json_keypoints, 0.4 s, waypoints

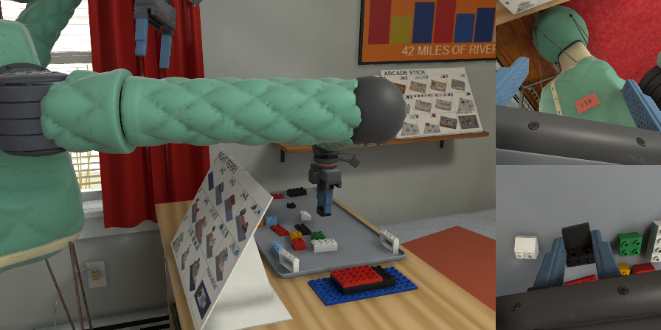R 831 -155 873, 0 0 -100, -33 -94 0, 30. L 363 -91 1310, -21 -15 -97, -72 -65 26, 110. Base. Camera -42 -1020 1336, 55 79 -27, 82 -58 -2
{"right": {"points": [830.9, -155.2, 993.2, 839.2, -130.9, 873.3, 822.7, -178.5, 873.2]}, "left": {"points": [388.5, -73.4, 1426.1, 316.5, -133.5, 1326.9, 409.7, -49.2, 1293.5]}, "base": [0.0, 0.0, 0.000]}

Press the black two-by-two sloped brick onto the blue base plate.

{"right": {"points": [804.4, -262.9, 994.6, 807.8, -252.6, 874.6, 800.6, -272.8, 874.6]}, "left": {"points": [389.2, -72.8, 1426.1, 317.1, -132.9, 1326.9, 410.3, -48.6, 1293.4]}, "base": [0.2, 0.0, 0.000]}
